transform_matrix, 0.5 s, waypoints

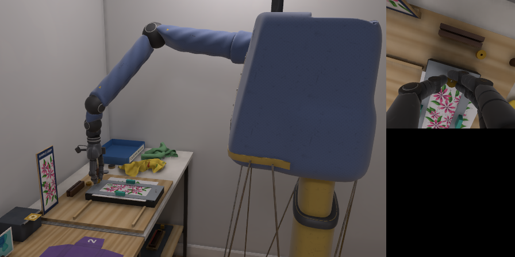R 835 -91 99, 0 1 -100, 34 -94 -1, 8, tips 0 -19 176, 15 2 174, -15 22 179. Base. Camera -33 1207 778, 28 -92 -27, -95 -30 2
matrix: 0.942 0.337 0.000 0.835 0.337 -0.942 0.008 -0.091 0.002 -0.007 -1.000 0.099; gripper: 0.008; thumb: 0.000 -0.019 0.176; index: 0.015 0.002 0.174; middle: -0.015 0.022 0.179
base: 0.000 0.000 0.000

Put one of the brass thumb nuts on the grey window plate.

matrix: 0.928 0.337 0.161 0.834 0.346 -0.938 -0.030 -0.091 0.140 0.084 -0.987 0.105; gripper: 0.000; thumb: 0.000 -0.010 0.173; middle: -0.015 0.007 0.174
